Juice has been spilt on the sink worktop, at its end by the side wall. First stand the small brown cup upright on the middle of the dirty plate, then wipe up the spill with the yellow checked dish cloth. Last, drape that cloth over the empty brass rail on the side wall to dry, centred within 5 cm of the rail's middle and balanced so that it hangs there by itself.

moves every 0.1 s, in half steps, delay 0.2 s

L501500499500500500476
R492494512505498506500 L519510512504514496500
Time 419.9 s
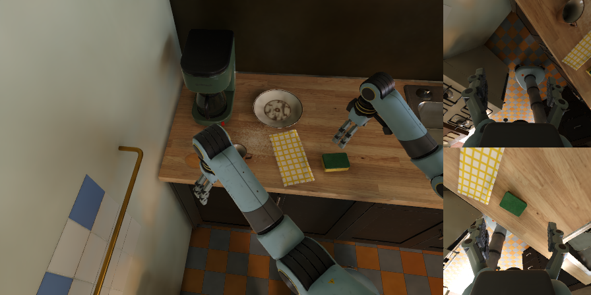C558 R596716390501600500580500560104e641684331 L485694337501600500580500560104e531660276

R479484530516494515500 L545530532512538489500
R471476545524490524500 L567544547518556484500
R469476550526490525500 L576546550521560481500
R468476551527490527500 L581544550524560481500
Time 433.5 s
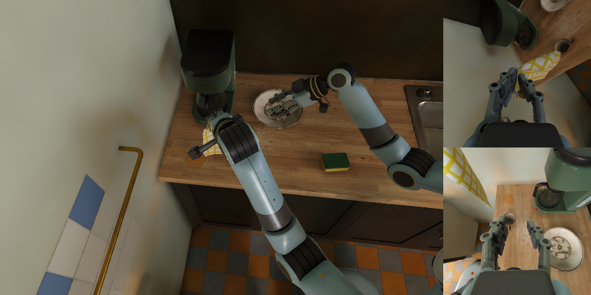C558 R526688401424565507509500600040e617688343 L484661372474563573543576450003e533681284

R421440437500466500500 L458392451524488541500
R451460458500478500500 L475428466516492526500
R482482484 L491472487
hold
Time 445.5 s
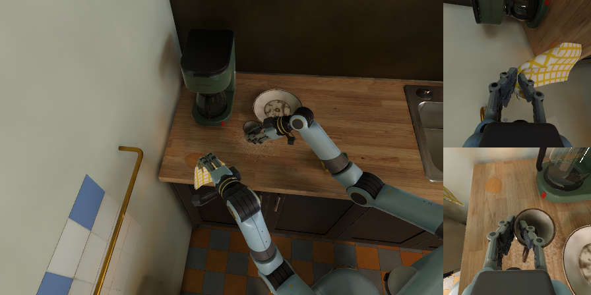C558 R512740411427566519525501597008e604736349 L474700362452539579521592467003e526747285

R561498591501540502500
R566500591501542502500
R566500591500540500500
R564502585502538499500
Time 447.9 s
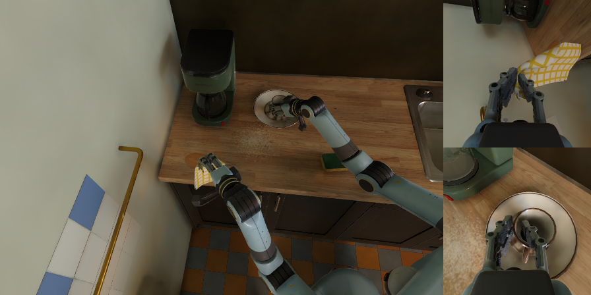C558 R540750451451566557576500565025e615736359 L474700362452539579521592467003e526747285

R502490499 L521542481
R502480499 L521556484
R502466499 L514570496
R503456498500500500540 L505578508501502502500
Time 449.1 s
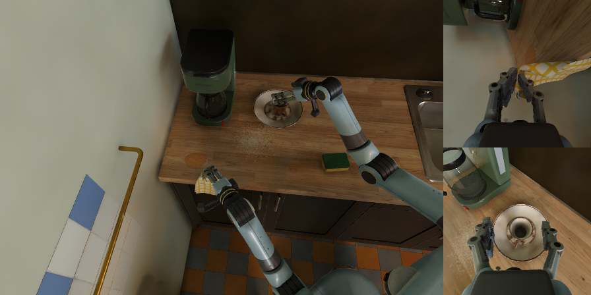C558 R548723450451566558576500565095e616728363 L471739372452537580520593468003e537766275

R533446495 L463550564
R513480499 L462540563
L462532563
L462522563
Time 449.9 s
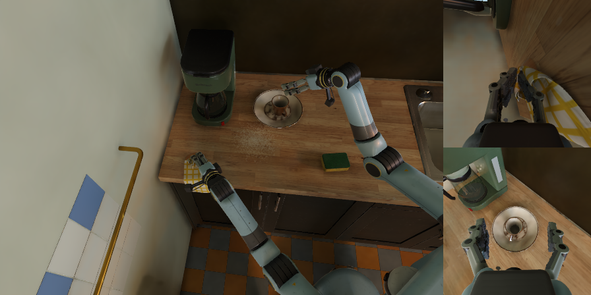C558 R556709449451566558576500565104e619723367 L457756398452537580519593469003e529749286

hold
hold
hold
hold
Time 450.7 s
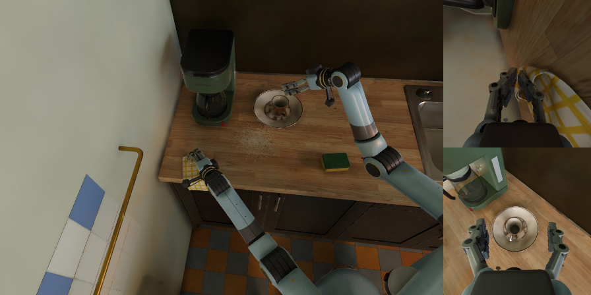C558 R556709449451566557576500565104e619723367 L455756401452537580519593468003e527740289

hold
hold
hold
hold
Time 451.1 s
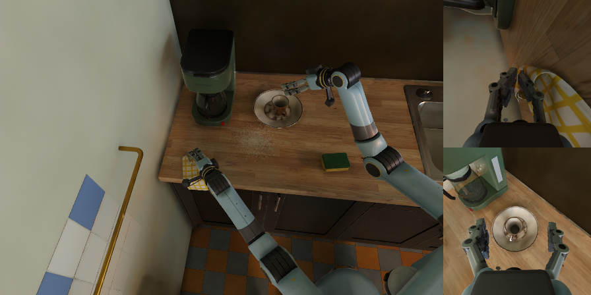C558 R556709449451566557576500565104e619723367 L455755401452537580519593468003e527740290

hold
hold
hold
hold
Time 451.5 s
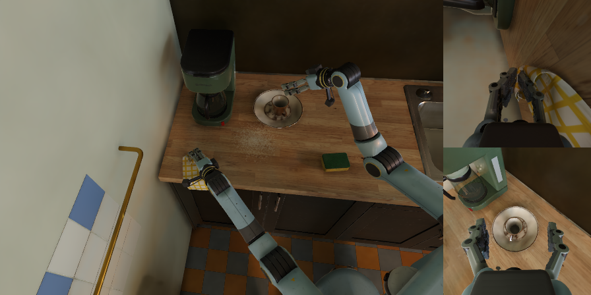C558 R556709449451566557576500565104e619723367 L455756401452537580519593468003e527740289

hold
hold
hold
L495498496
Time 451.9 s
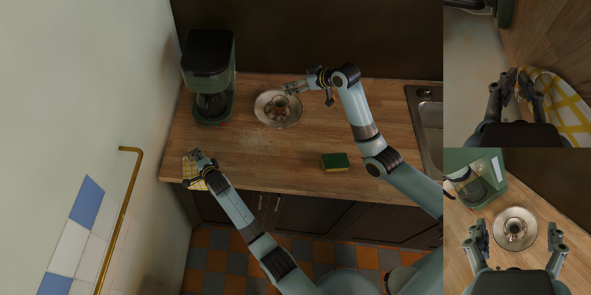C558 R556709449451566557576500565104e619723367 L455756401452537580519593468003e527740289

L474504486500498500500
L455508474
L458508465
L480504465498500501500
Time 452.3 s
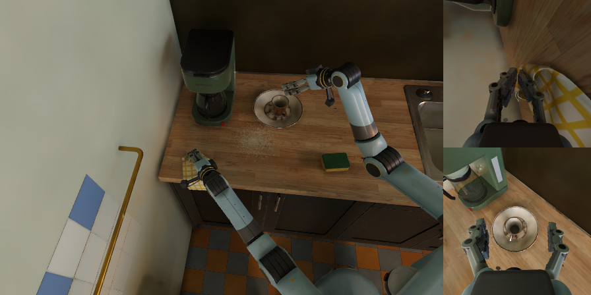C558 R556709449451566557576500565104e619723367 L452756400452537579520593468003e526739289

L510504475
L531504489
L549506506
L558506520
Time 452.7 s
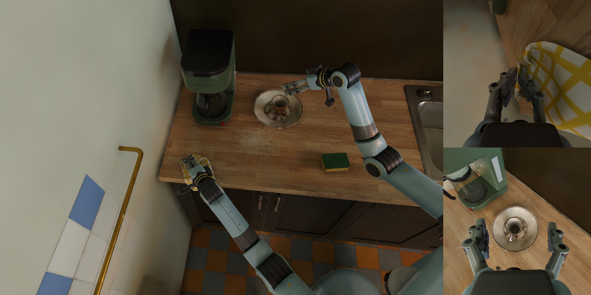C558 R556709449451566557576500565104e619723367 L449757394452538579520593468003e524743285

L561506532
L555506538
L539506539
L520506535
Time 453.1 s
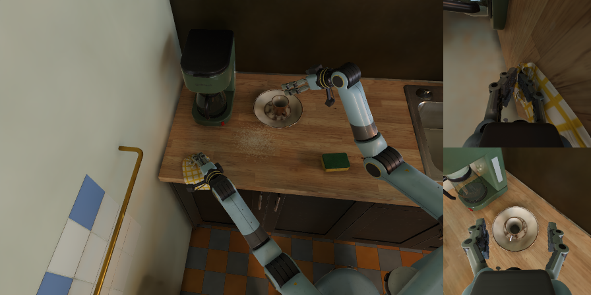C558 R556709449451566557576500565104e619723367 L460757398451537579519593468003e530749286

L495506525
L475506509
L454506492
L443506475
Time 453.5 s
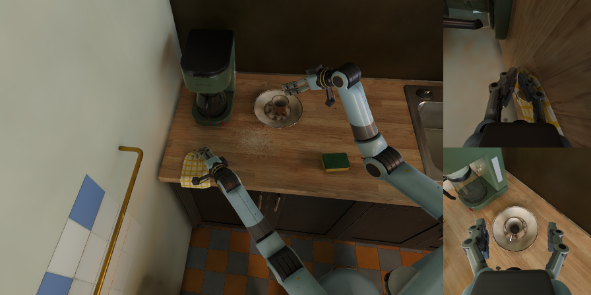C558 R556709449451566558576500565104e619723367 L462757404451537579519593468003e532744291

L440504463
L447504455
L463504455
L485504458
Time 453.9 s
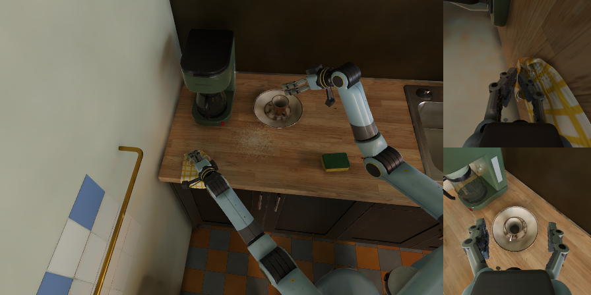C558 R556709449451566557576500565104e619723367 L452757399452538579519593468003e526740289

L509506470
L531506485
L550506503
L560506519
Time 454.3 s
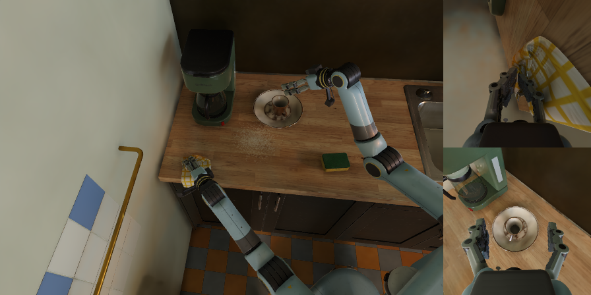C558 R556709449451566557576500565104e619723367 L450758392451537579519593468003e525747284

L561506532
L554506539
L539506539
L520506535
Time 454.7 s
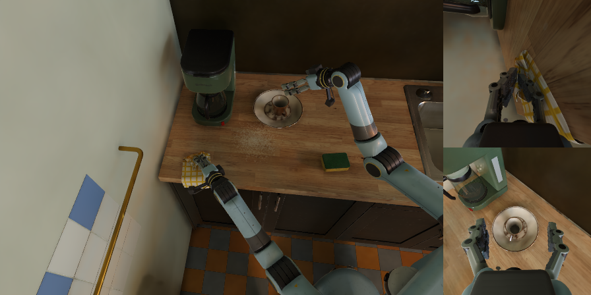C558 R556709449451566557576500565104e619723367 L461757396451537579519593468003e532752285

L495506522
L475506509
L454506492
L443506478
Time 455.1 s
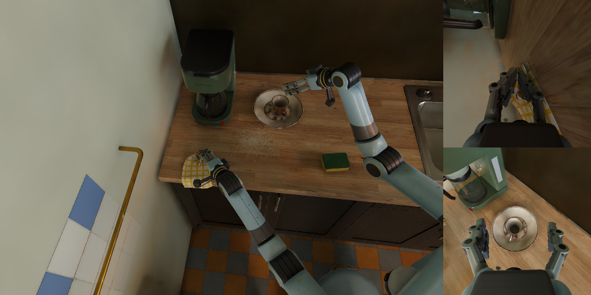C558 R556709449451566558576500565104e619723367 L464757401451537579519593468003e534748289

L438504464
L446504457
L463506455
L484506460
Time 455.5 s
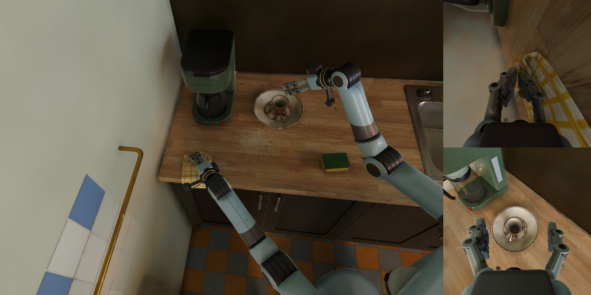C558 R556709449451566557576500565104e619723367 L453757397452537579519593468003e528745287

L509506473
L528506489
L547506506
L554506517
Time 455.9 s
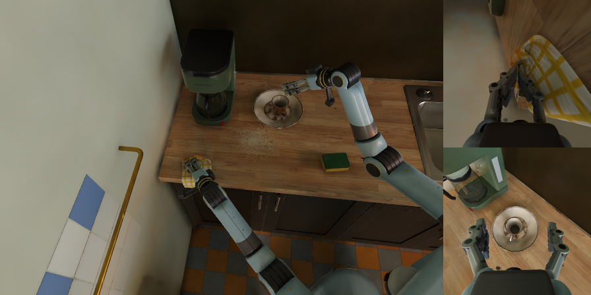C558 R556709449451566557576500565104e619723367 L451758390451537579519593468003e526750282

L539506516
hold
hold
hold
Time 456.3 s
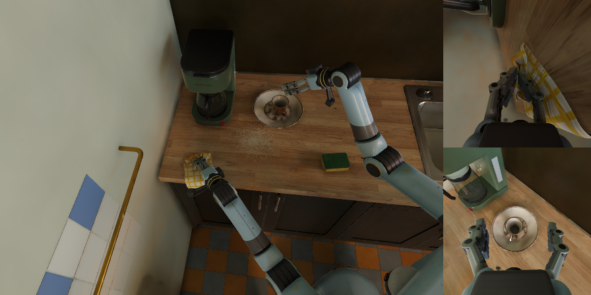C558 R556709449451566557576500565104e619723367 L459757392451537579519593468003e532754283

L503506501
L517506515
L535506532501502497500
L540506543
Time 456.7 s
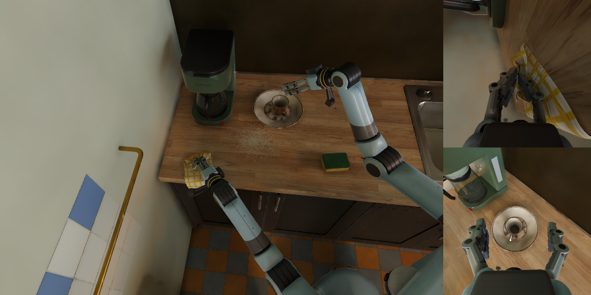C558 R556709449451566557576500565104e619723367 L459757392451537579519593468003e532754283

L526506540
L501504531
L478506517
L456506502
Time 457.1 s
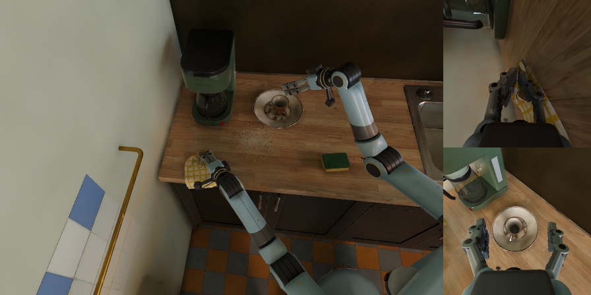C558 R556709449451566558576500565104e619723367 L465758400452538579520593468003e535751287

L443506485
L437506469
L441506460
L455506460
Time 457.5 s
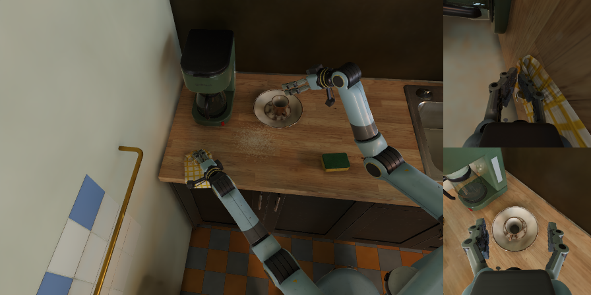C558 R556709449451566557576500565104e619723367 L457757400453538580520593468003e529745289

L473506462
L497506473
L519506485
L540506503
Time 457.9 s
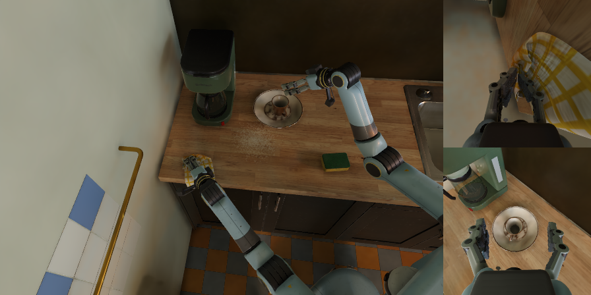C558 R556709449451566557576500565104e619723367 L450758392452538580520593468003e525746284

L555506519
L559506533
L556506542
R500500500 L541506545
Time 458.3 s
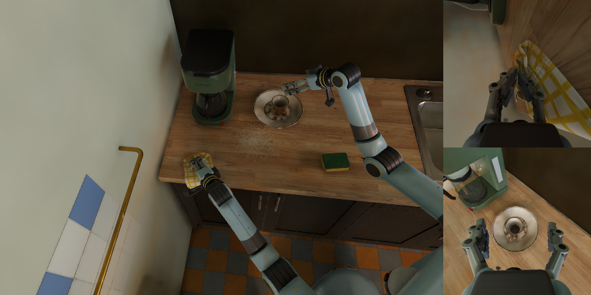C558 R556709449451566557576500565104e619723367 L457758393452537579520593468003e529752283

L523504542
L500506533
L477506520
L456506502
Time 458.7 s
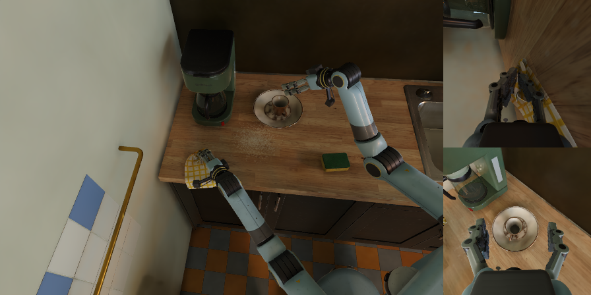C558 R556709449451566558576500565104e619723366 L464757402452538579520593468003e533748289

L441506486
L437506472
R500498500 L439506461
R500498500 L455506460
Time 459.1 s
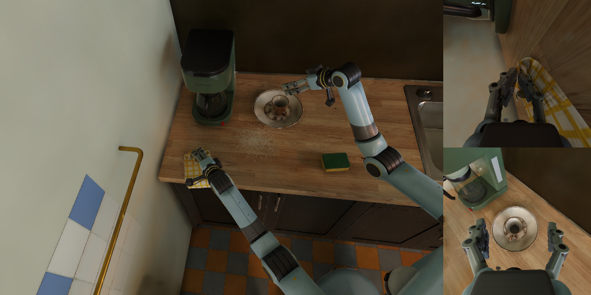C558 R556709449451566557576500565104e619723367 L456757402453537580520593468003e528740290

L472506461
L499506472
L519506485
L541506504
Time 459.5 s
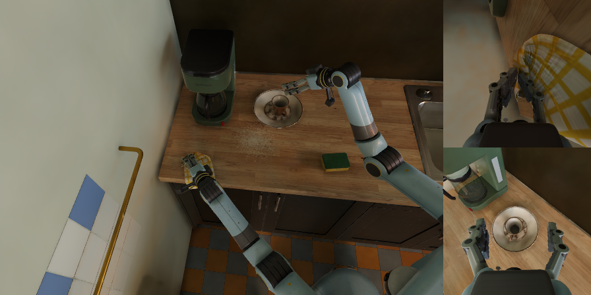C558 R556709449451566557576500565104e619723367 L448758395453538580520593468003e523742286

L555506519
R500500500 L561506532
L557506540
L542506542
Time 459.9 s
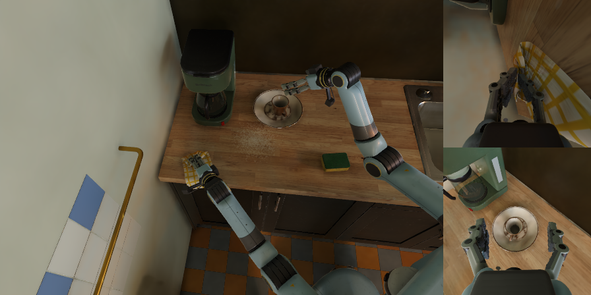C558 R556709449451566557576500565104e619723367 L456758396452538579520593468003e528748285

L524504541
L501506531
L479504519
L457506499
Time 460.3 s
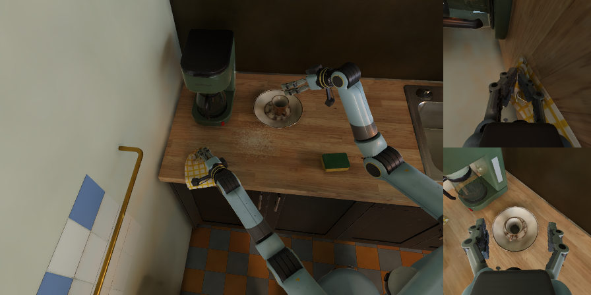C558 R556709449451566558576500565104e618723367 L463757403452538579520593468003e532745290

R500500500 L444506484
L455506482
L476506489
hold
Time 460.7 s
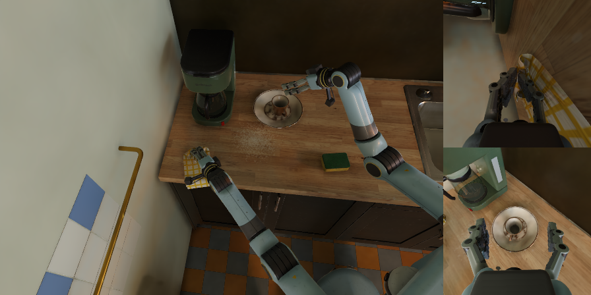C558 R556709449451566557576500565104e619723367 L455757403453538580520593468003e527736291

hold
L499476498
L499446498
L499420498
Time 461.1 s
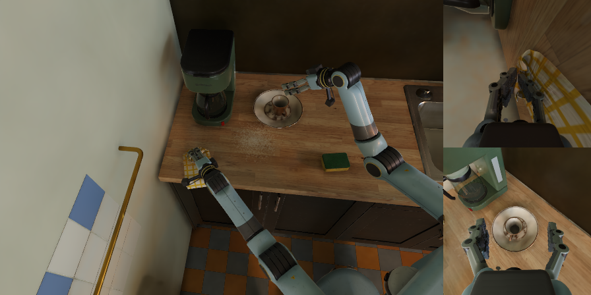C558 R556709449451566557576500565104e619723367 L454757403452538579520593468003e525735291

L502416499
L500414500
L500414500
L501412497
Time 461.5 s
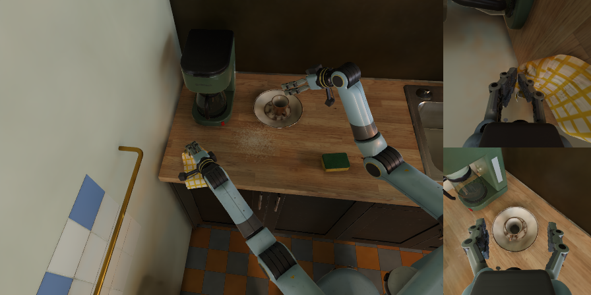C558 R556709449451566557576500565104e619723367 L453743402452538579520592468003e525733291

L502410492503498501500
L504412481503496501500
L505416468501494502500
L506418451502492503500
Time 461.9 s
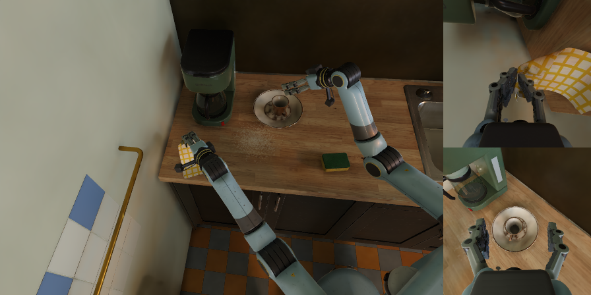C558 R556709449451566557576500565104e619723367 L454725402452537579520593469003e524727293

R501498497 L506418436502490503500
L509422422505488504500
L510422415505486504500
L511424410505484504500
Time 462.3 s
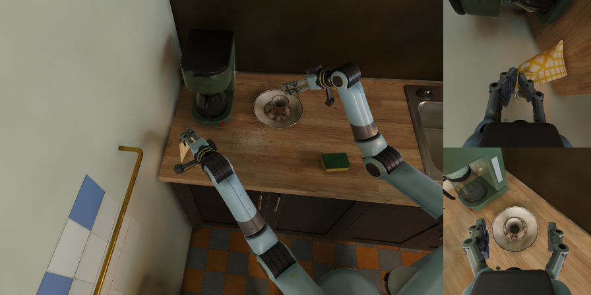C558 R556709449451566557576500565104e619723367 L455709391447535577520593471003e524730292

L508428414505484504500
L506454444
L501482476501496502500
hold
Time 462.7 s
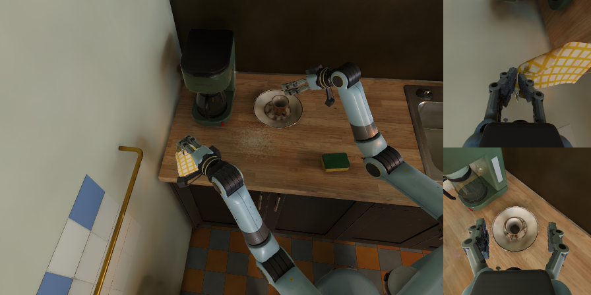C558 R556709449451566557576500565104e619723367 L457694374438531572520595477003e524736290

hold
hold
hold
hold
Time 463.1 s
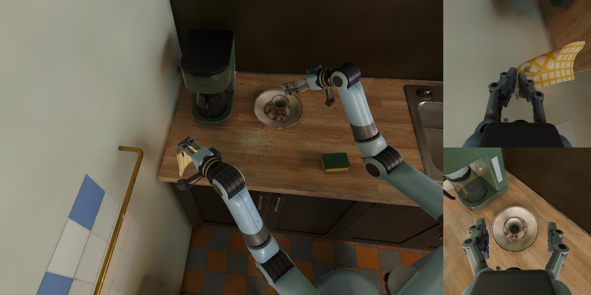C558 R556709449451566557576500565104e619723367 L457694373438531572520595477003e524736289

hold
hold
hold
hold
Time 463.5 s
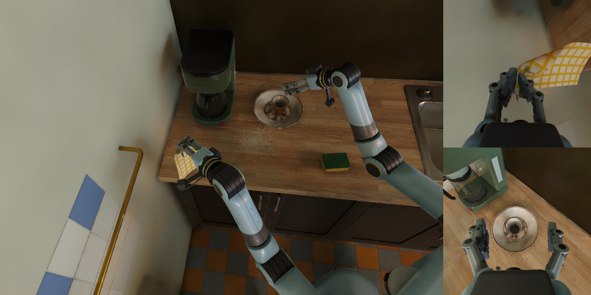C558 R556709449451566557576500565104e619723367 L457694373438531572520595477003e524736289

hold
hold
hold
hold
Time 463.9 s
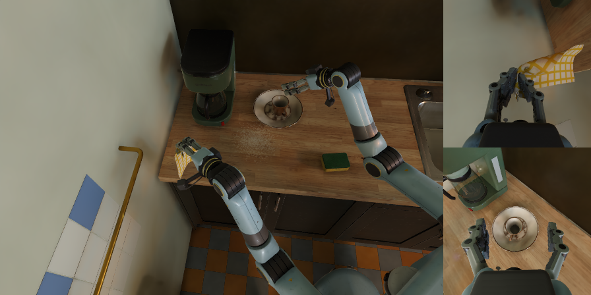C558 R556709449451566557576500565104e619723367 L457694373438531572520595477003e524736289

hold
hold
hold
hold
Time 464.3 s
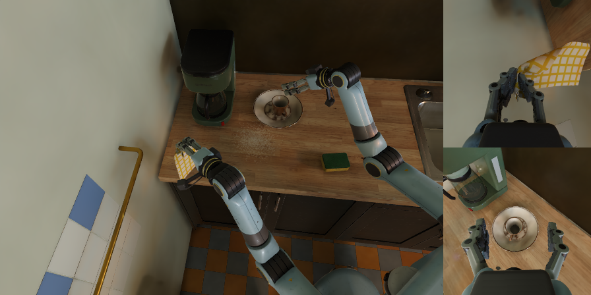C558 R556709449451566557576500565104e619723367 L457694373438531572520595477003e524736289

hold
hold
hold
hold
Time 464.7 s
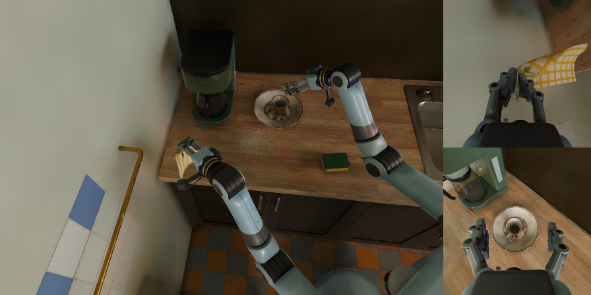C558 R556709449451566557576500565104e619723367 L457694373438531572520595477003e524736289

hold
hold
hold
hold
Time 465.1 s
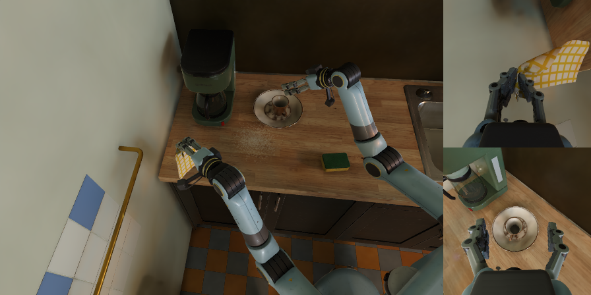C558 R556709449451566557576500565104e619723367 L457694373438531572520595477003e524736289

hold
hold
hold
hold
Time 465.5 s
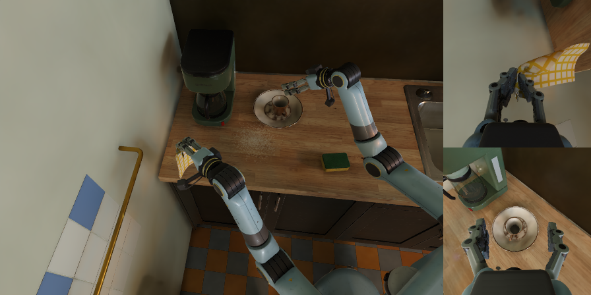C558 R556709449451566557576500565104e619723367 L457694373438531572520595477003e524736289

hold
hold
hold
hold
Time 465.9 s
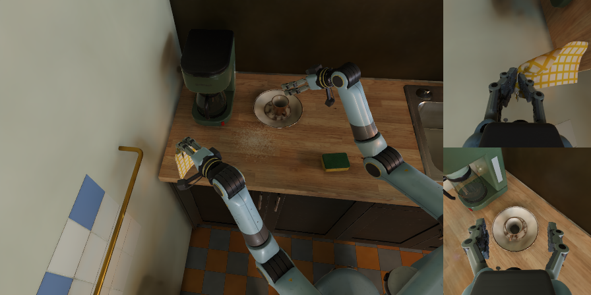C558 R556709449451566557576500565104e619723367 L457694373438531572520595477003e524736289

hold
hold
hold
hold
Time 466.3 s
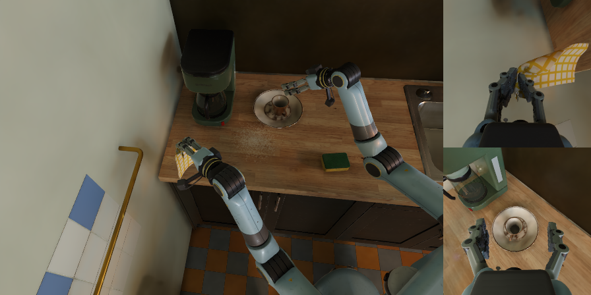C558 R556709449451566557576500565104e619723367 L457694373438531572520595477003e524736289

hold
hold
hold
hold
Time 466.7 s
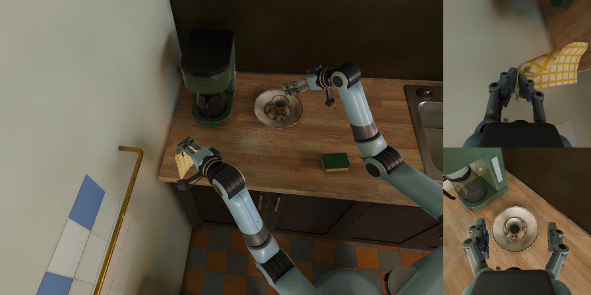C558 R556709449451566557576500565104e619723367 L457694373438531572520595477003e524736289

hold
hold
hold
hold
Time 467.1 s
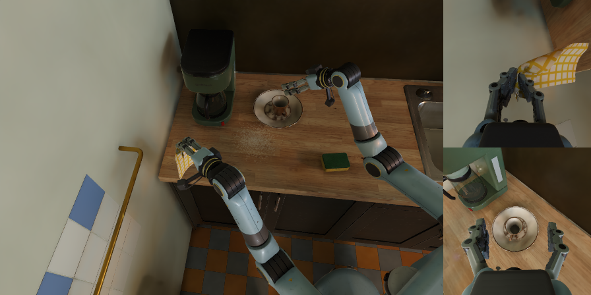C558 R556709449451566557576500565104e619723367 L457694373438531572520595477003e524736289

hold
hold
hold
hold
